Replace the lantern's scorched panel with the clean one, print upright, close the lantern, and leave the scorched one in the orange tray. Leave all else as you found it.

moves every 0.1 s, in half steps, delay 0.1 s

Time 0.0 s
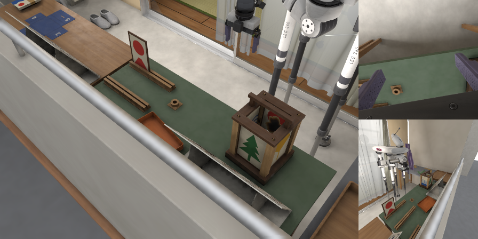C550 R549704511500600500577500436110e571668596

hold
R500494500
R500482500e500482500
R500464500e500464500
R500450500e500452500
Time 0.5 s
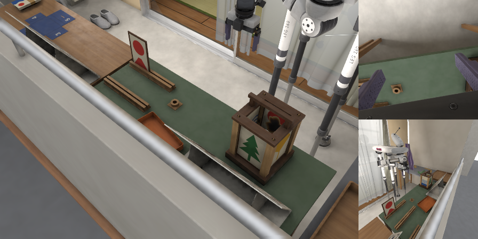C550 R549701511500600500577500436110e571667596

R500448500e499452498
R500450500e500454500
R500456500e500456500
R500462500e501458502
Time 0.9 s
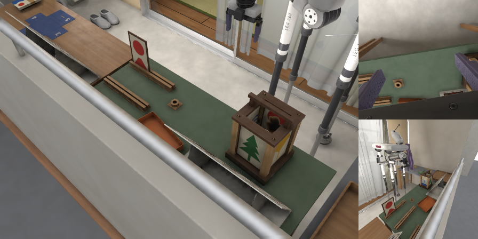C550 R549689511500600500577500436110e571654596

R500474500e501466502
hold
hold
hold
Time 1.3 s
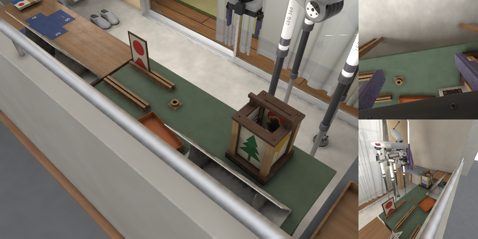C550 R549686511500600500577500436110e571650596

hold
hold
B501499500
B504494500
B509487500
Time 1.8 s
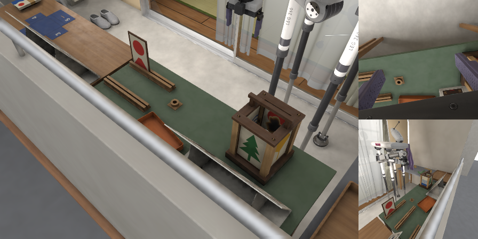C550 R549686511500600500577501436110e571650596

B514478500
B518471499
B522465499
B525462499
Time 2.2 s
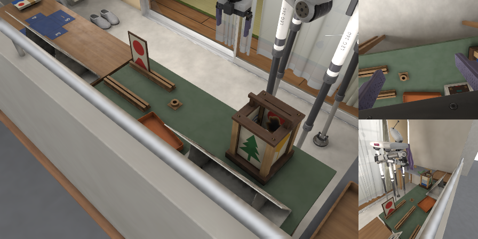C550 R537686513500600500577501436110e561650597

B526460500
B526460500
B525462499
B523465499
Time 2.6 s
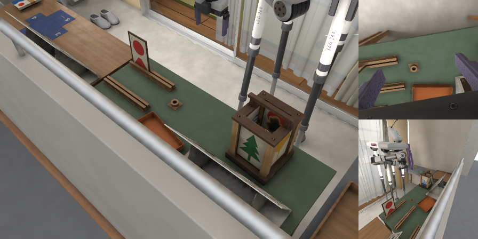C550 R517686515500600500577500436110e542650600

B520470499
B516476500
B510484500
B505492500
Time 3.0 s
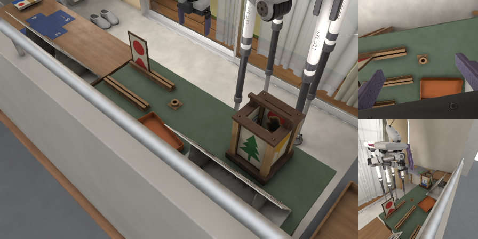C550 R502686517500600500577500436110e525650602

hold
hold
hold
hold
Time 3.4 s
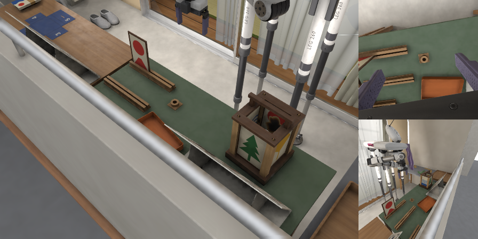C550 R502686517500600500577500436110e525650602

R506500490500504500500
R515500476500510500500
R527498457500520500500
R537498438500528500500
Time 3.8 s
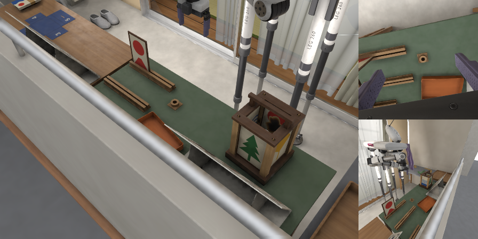C550 R504686514500600500573501432110e524649601

R546498424500534500500e471438445
R550498419499536498500e469438437
R549496418499538498500e450468427
R549496418500538500500e431498416
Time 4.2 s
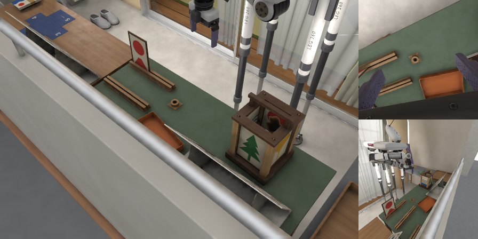C550 R514685498500600501555501416110e518637590

R551496417500538500500e429506408
R551496417498538501500e441496405
R551496417497538499500e449496398
R549498418499536498500e455500393
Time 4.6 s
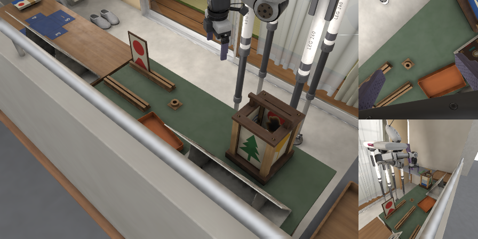C550 R524684481499600501530501405110e504636571

R549498418499536498500e463500391
R548498416500538500500e469502385
R551496417500538500500e474508382
R551498417500538500500e483510382
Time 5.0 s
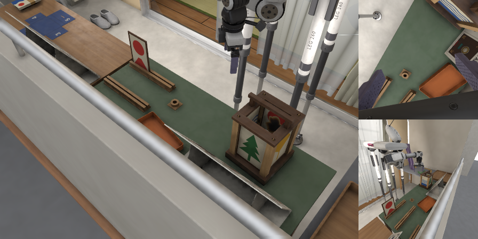C550 R536684462500600501500501400110e495636542

R549498418498538501500e492512385
R549498418498538501500e505498393
R551496417497538499500e511498397
R551496417500538500500e518502396
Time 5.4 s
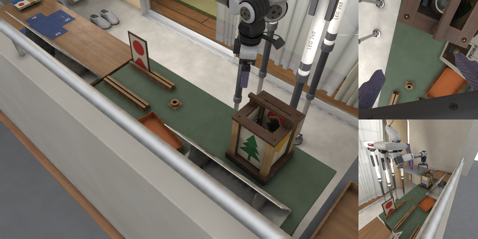C550 R545684447500600501476501403110e495637524

R549498418500536500500e525498401
R548498416498536501500e528510402
R548496416498538501500e534506405
R549498418499538498500
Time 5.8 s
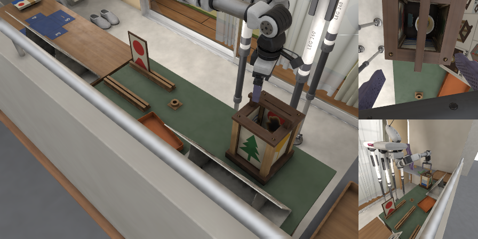C550 R556683429500600501451500413110e500637502

R547498421498536501500
R544496429498532501500e542500430
R533496447498522501500e529514444
R520500465499514498500e515520465
